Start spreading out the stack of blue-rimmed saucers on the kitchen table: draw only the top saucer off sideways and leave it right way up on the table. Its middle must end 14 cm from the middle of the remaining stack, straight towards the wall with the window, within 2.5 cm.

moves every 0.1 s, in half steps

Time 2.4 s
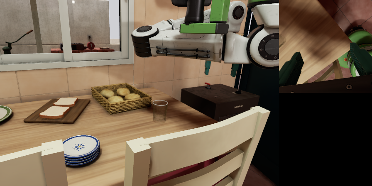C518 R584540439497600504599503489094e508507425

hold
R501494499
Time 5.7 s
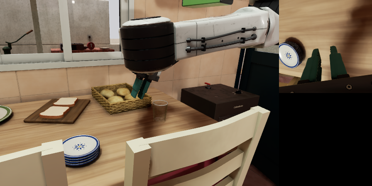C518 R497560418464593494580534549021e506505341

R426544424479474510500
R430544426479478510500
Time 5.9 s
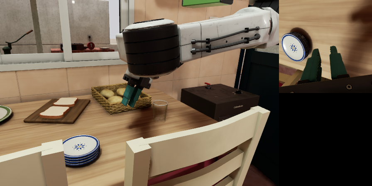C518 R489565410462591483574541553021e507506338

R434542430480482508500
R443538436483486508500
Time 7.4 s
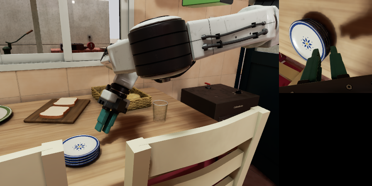C518 R470580391460586467566551555021e510506332

R479528490
R485524490
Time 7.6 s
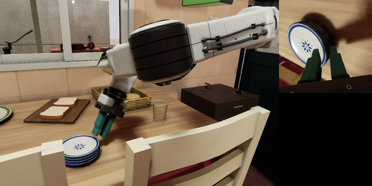C518 R467584389460586467566551555021e511507332

R489518491
R490516493
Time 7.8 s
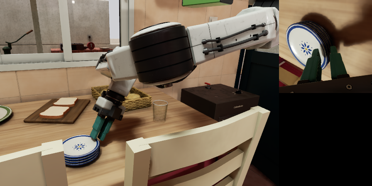C518 R466586388460586467566551555021e511508332

R494512497
R497508497
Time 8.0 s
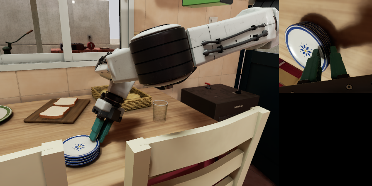C518 R466587388460586467566551555021e511509332

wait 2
R500498500500500500494
hold
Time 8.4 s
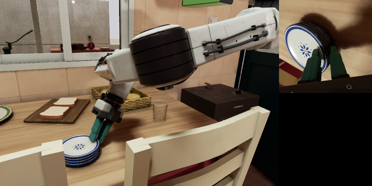C518 R465587388460586467566551555021e511509332

hold
hold
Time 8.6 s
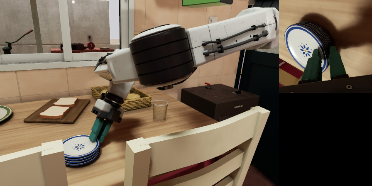C518 R465587388460586467566551555015e511509332

R501500501500500500495
hold
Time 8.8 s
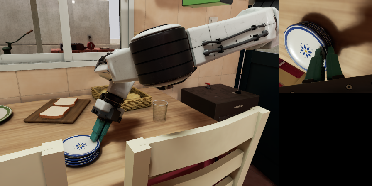C518 R465587388460586467566552555010e511509332

R500502500500500500497
hold
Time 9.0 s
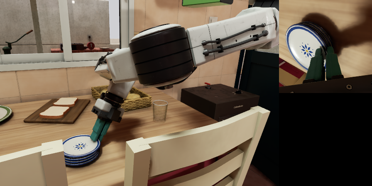C518 R465587388460585467566552555009e511509332

hold
hold
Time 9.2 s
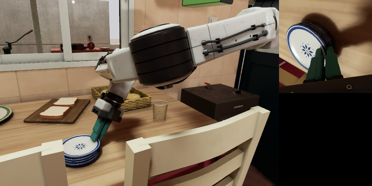C518 R465587388460585467566552554009e511509332

R501498499500500500497
R501492499499500501500
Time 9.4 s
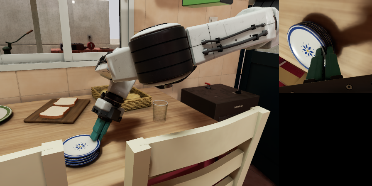C518 R465586388459585466565553554008e511509332

R503486500497500503500
R501478501496500507500
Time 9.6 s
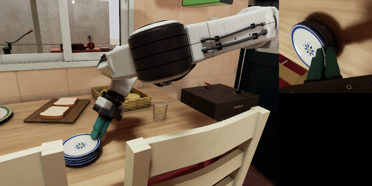C518 R465584388457583465564555553007e511508333

R501472501494500508500
R501470501493500507497
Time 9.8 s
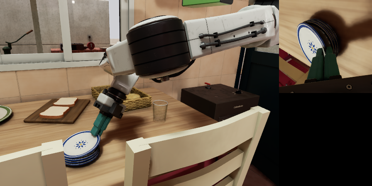C518 R465581388454581463562559552005e510506333

R501472501493500507504e496494504
R501476501496500507504e500504503
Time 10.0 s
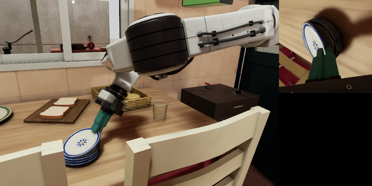C518 R466578388452579461561562550004e509505334

R499480499496498507500
R499484499
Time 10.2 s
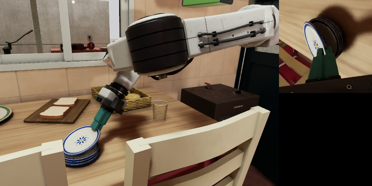C518 R465576388451577459559564550004e509505334

R500492500
R500496500499500501500
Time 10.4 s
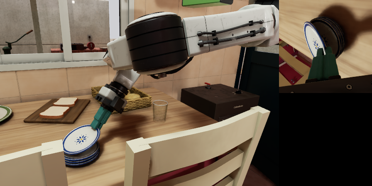C518 R465576388451577459559564550004e509504334

hold
hold
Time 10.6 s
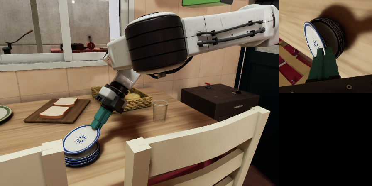C518 R465576388451577459559564549004e509504335

hold
hold
R496498510
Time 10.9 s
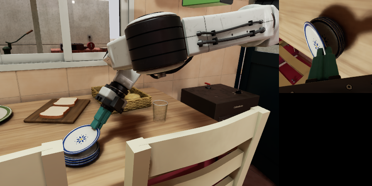C518 R465576388451577459559564549004e509504335

R488498522
R477498539499502499500
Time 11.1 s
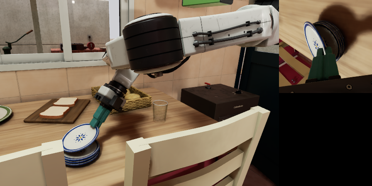C518 R464575391451577459559564549004e508505337

R467496552
R462496562497500500500
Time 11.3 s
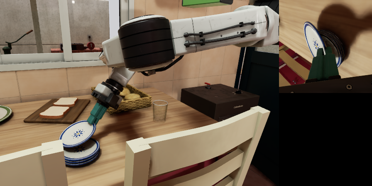C518 R459575397451577459560564548004e505505342

R460498565497500500500
R462506562e476500570
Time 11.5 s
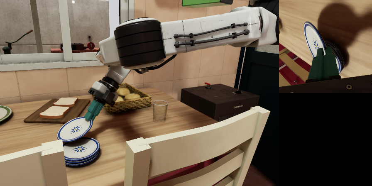C518 R455575404452577458560564548004e502505350

R467514555500502500500e482498559
R471524548e485500559
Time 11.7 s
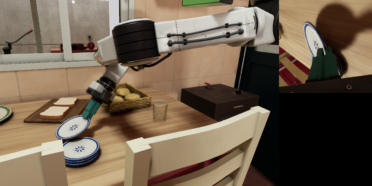C518 R452577410452577458560564548004e500505357

R475532541
R481532532
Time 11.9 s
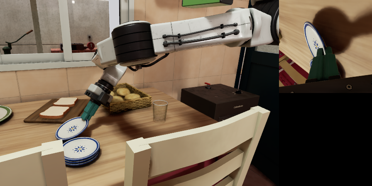C518 R449581414452577458560564547004e499506363

R488530525
R494528517
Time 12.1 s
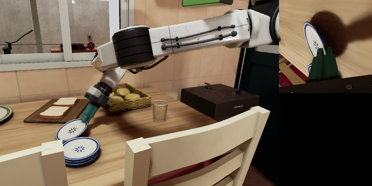C518 R448585417451577458560564547004e499509367

R501526510
R504522504
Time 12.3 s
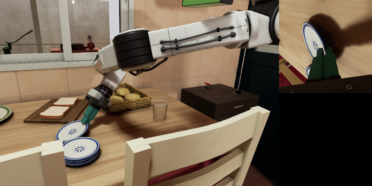C518 R448587418450576457559565547004e499510369

R507524504
R507522504
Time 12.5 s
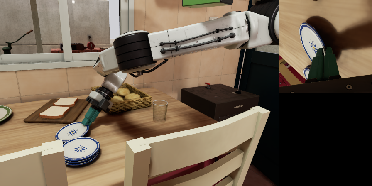C518 R449589418450575457559566547005e499512370

R506520503
R504516501
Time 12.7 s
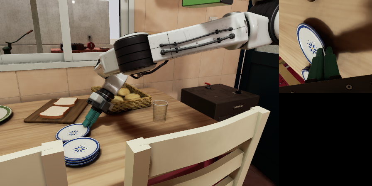C518 R449591418450575457559566547005e499513370

R504512501
R503508500503500497504
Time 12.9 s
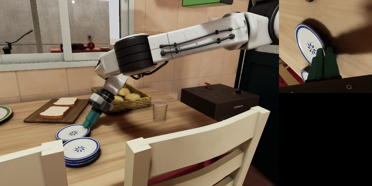C518 R449591419450575457559566547006e499513371

hold
hold
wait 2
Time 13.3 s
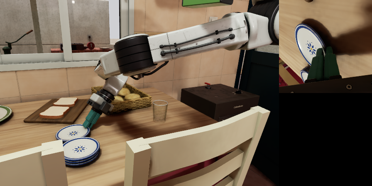C518 R449592419450575457559566547006e499513371

hold
R503502500501500496510
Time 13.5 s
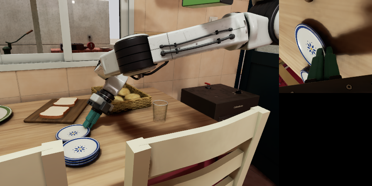C518 R449592419450575457559566547010e499513371

R503502500501500496506
hold
